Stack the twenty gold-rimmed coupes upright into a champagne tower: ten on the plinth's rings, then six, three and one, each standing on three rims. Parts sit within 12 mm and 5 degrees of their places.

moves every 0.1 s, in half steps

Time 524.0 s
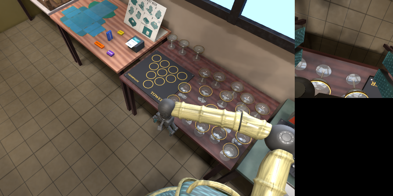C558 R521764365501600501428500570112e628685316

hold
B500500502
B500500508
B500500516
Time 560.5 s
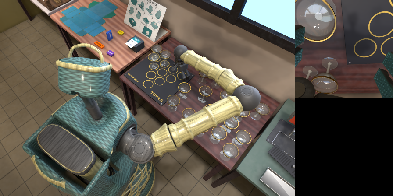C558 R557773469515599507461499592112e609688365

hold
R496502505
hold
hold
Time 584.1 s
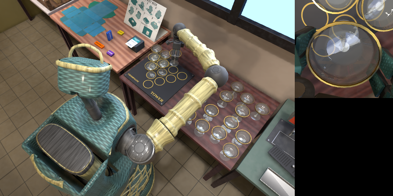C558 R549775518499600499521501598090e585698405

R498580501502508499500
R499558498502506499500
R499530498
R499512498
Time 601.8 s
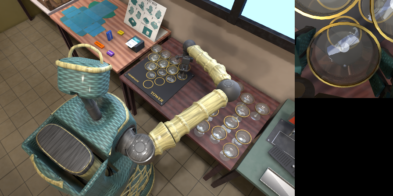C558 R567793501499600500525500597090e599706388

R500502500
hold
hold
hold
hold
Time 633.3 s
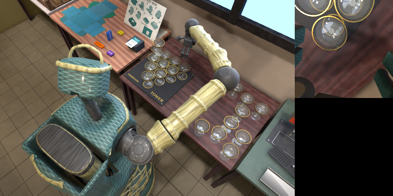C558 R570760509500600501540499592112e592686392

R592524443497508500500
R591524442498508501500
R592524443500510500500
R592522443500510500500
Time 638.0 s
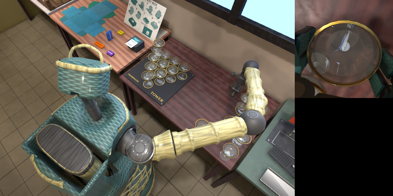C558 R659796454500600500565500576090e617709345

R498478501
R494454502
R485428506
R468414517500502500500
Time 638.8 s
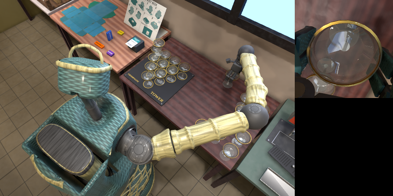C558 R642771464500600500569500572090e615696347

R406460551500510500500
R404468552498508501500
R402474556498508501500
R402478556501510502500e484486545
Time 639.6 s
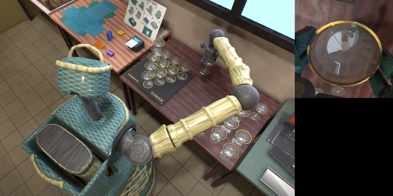C558 R600761487500600500579500561090e607687366

R401480554500510500500
R401480554501508502500
R401480554501508502500
R401480554500510500500
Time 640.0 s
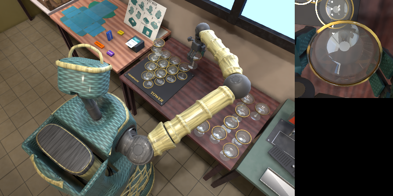C558 R579757498500600500583500556090e599683379

R401480554500510500500
R401482554500508500500
R401484554500508500500
R402486556500510500500
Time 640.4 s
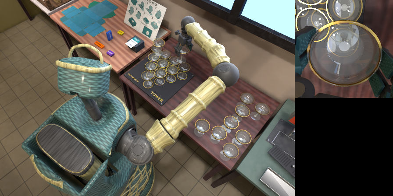C558 R557753510500600499587500550090e589679393

R399492556501510502500
R404500552501508502500
R415510546500508500500
R436516535
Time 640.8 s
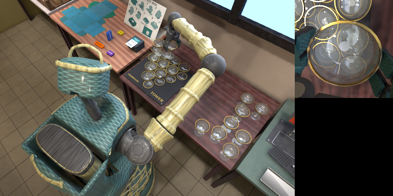C558 R538754520500600499590500544090e577679406

R461522522502502499500
R486518508503502500500
R496510501
hold
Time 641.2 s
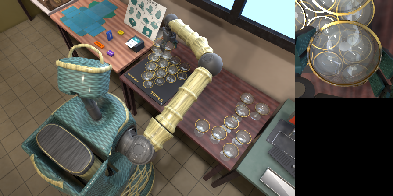C558 R535758522500600500590500543090e574680410

hold
hold
R503504498
R505514496
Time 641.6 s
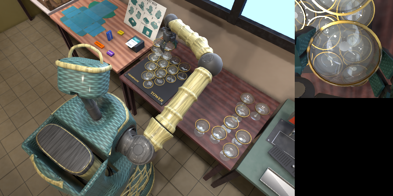C558 R535759522500600500590500543090e574681410

R503522498499500498500
R502526499
R500524500
R500518500
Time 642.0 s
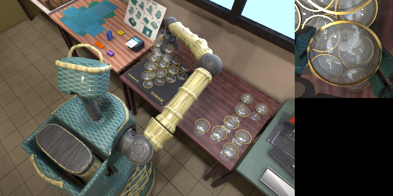C558 R535764522501600500590500543090e575683410

R500508500
R497504500500500500522
R497502500
hold
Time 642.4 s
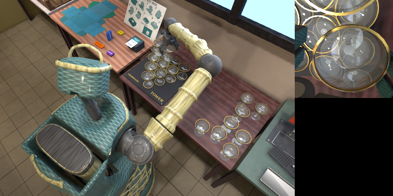C558 R535765522501600500590500543112e575684411

hold
hold
hold
R507500502
R512500506500500500475
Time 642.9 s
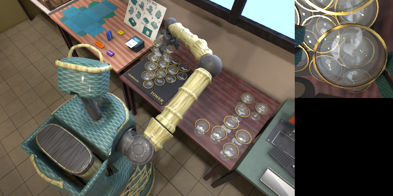C558 R535765522501600500590500543112e575684410

R511500504
hold
hold
hold
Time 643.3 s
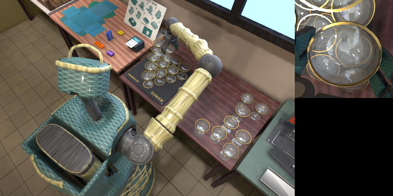C558 R537765522501600500590500543091e575684411

hold
R498498501
R498494501
R497488500
R490488497
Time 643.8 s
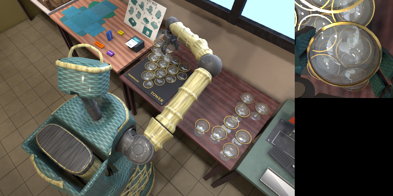C558 R537764522501600500590500543091e575684411

R485492494
R488496497
hold
hold
hold
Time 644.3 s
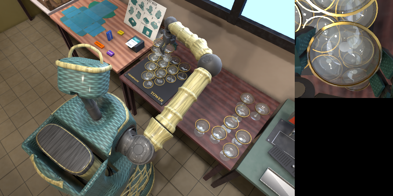C558 R535763522501600500590500543091e574683411

hold
R500500500
R500502500
R500506500
R499506498
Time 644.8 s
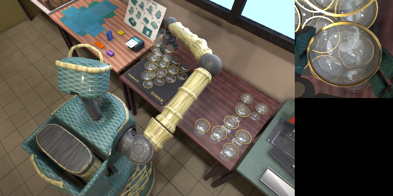C558 R535764522501600500590500543091e574683411

R499506498
hold
R500502500
R500502500500500500521
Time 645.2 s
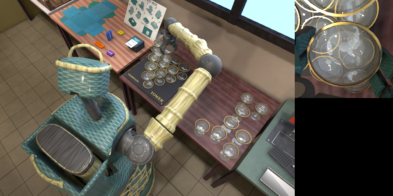C558 R535765522501600500590500543091e574684411

hold
hold
hold
hold
hold
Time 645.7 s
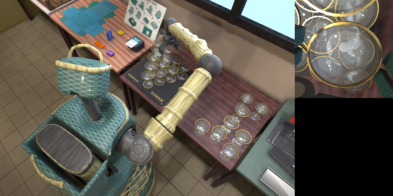C558 R535765522501600500590500543112e574684411

R500486500
R499470498
R502452489
R506446478
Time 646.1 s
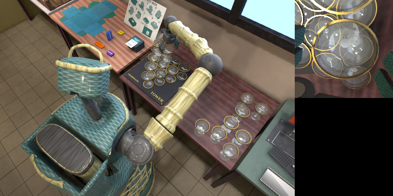C558 R535761521500600500590500543112e575681409

R517454452
R525468426
R532484406
R535500396
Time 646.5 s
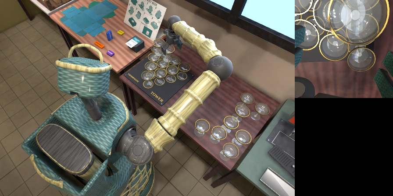C558 R540753507501600500590499543112e584674396

R535512396
R535518396
R535520394e557506410
R534524395
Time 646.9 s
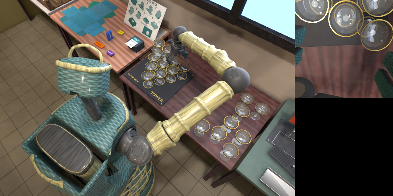C558 R548756485501600501590499543112e596673377

R535528396498502501500
R535528396
R533526398
R535526396
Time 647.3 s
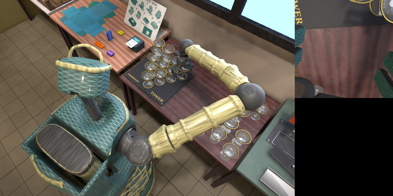C558 R554761466500600501590499543112e606675357

R535526396
R533526398
R533526398e526530401
R535528396
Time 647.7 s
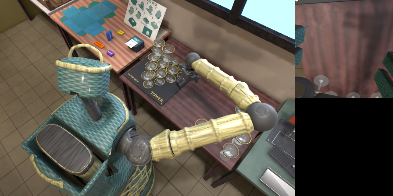C558 R563767441500600501590499543112e613680335

R533526398
R533526398
R533526398
R533526398
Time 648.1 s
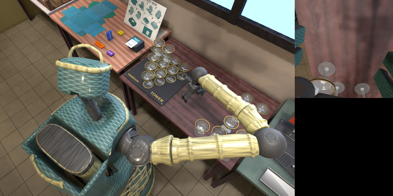C558 R570773419500600501590500543112e616687310

R533526398
R533528398498502501500
R533530398e483568378
R533530400e476572378
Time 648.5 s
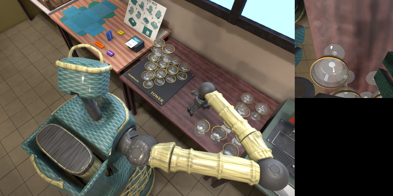C558 R578778397499600501591500542112e614700284

R530530407e470570387
R526528421e469564406
R519524446e476550435
R512520466
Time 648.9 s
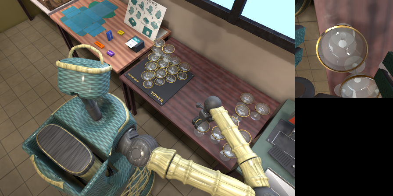C558 R583784380499600501591500542112e608714263

R505512486
R500502497
hold
hold
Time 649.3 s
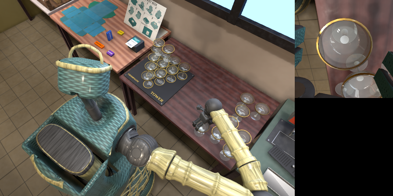C558 R584786378500600500591500542112e607715261

R500514500
R502528499
R500538500
R500542500
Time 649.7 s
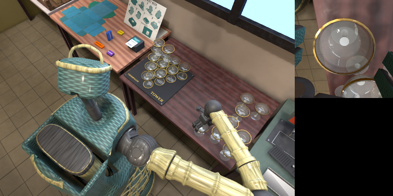C558 R584791378499600500591501542112e607716261

R500534500
R499522498
R498508501
hold
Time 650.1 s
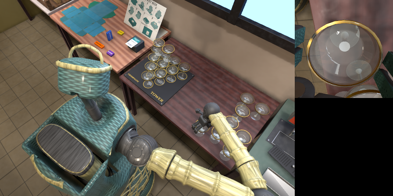C558 R584796378499600500591501542112e608716262

hold
R500498500500500500460
R500498500500500500460
R500500500500500500460
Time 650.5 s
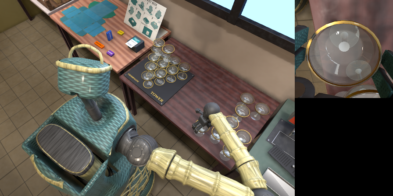C558 R584796378499600500591501542096e608716262

R498500501500500500460
R498502501499500498490
R498500501499500498490
R500498500500500500490
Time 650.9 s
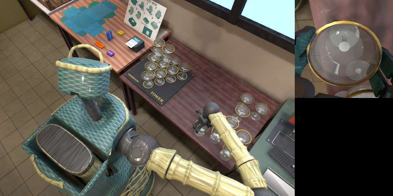C558 R584796378500600500591500542090e608716263

R500488500
R498472501
R493450510
R485436524500502500500
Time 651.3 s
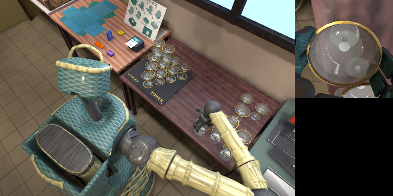C558 R584791379500600500591500542090e608715262

R473430548500508500500
R463432568499514498500
R458440581499518498500
R455446586500520500500
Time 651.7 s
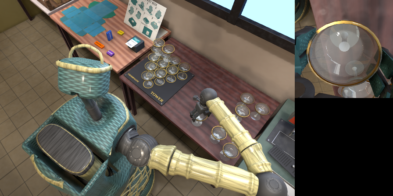C558 R578778390501600500594500535090e613702279

R453452588501522502500e517434610
R452456589501522502500e512440609
R452460589501520502500e502438613
R451460592500520500500e498440611
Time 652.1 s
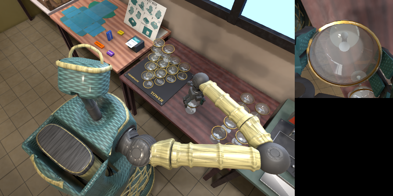C558 R567767410500600499598500518090e615687303

R451460592502522499500
R451464592501520502500
R451462592501520502500
R453462590500520500500
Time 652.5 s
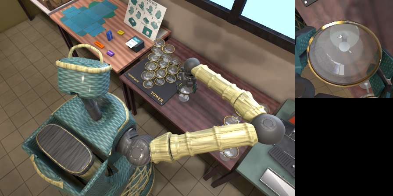C558 R556759430500600499600500503090e612675327

R452462593502522499500e473462600
R451464592502522499500
R451462592503520500500
R453462590503520500500
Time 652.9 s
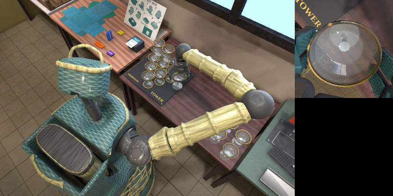C558 R546752450500600499599500487090e605667348

R451462592500520500500
R451462592500520500500
R453462590502520499500
R453462590503520500500e453482580
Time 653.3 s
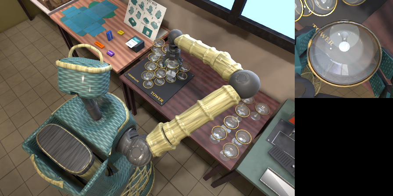C558 R537745467500600499596500474090e594660367

R451460592503522500500e450486580
R451464592500522500500
R451464592500520500500
R450462590502520499500
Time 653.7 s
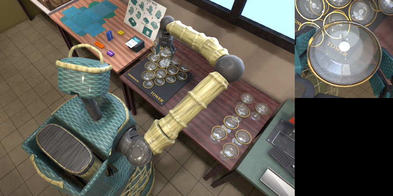C558 R526737486500600499591500459090e582657385

R452468589502520499500
R455480586502520499500
R459504578503518500500
R466532565503516500500
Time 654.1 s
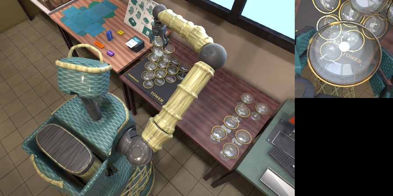C558 R516731505500600499584499445090e568656401

R476562551502518499500
R484582535500518500500
R490592520500518500500
R497586510502516499500
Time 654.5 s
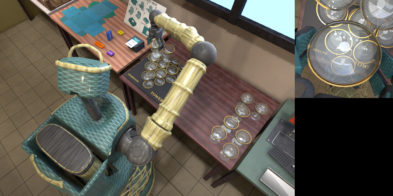C558 R510748516500600499575499434090e562663410

R501564502502510499500
R500538497
R500518497501502502500
hold
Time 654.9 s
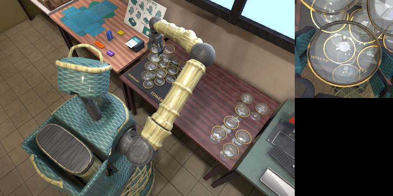C558 R510758516500600500572500430090e563667412

R502498499500500500500
hold
hold
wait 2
R502500499
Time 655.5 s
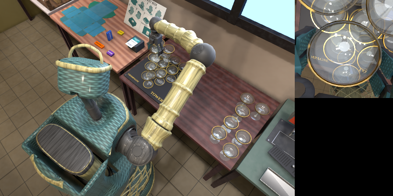C558 R510758516500600500572500430090e563667412

hold
hold
hold
R499504498
R499512498502500499500
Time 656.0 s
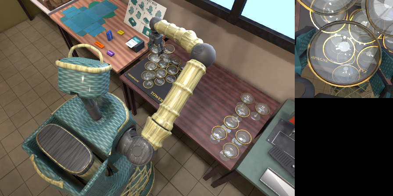C558 R511758516500600500572500430090e563667412

R502522499
R500524500
R500522500
R500518500
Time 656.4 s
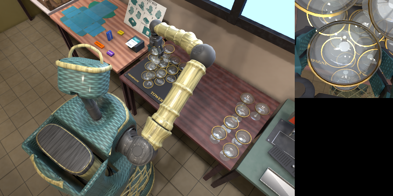C558 R511763515500600501572500430090e563669413

R499510498
R499504498500500500521
hold
R500500500
